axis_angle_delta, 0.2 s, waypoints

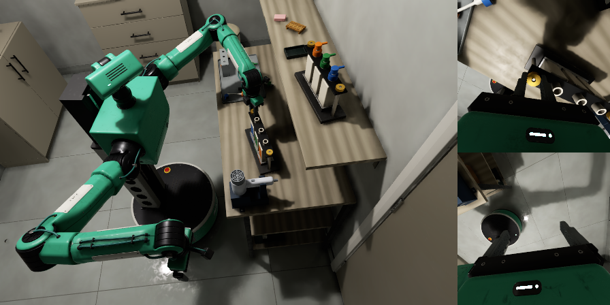R 403 -565 331, 0 0 -100, 0 -100 0, 110. L 551 200 165, 0 0 -100, 61 -79 0, 27. Base. Camera 650 -773 1250, -15 55 -82, 99 11 -10

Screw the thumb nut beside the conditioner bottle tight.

right position: 0.0 0.0 0.0
left position: 0.0 -0.1 -0.1; rotation: 0.00 0.00 -1.00 25.6; gripper: 2.4
base: 0.0 0.0 0.0
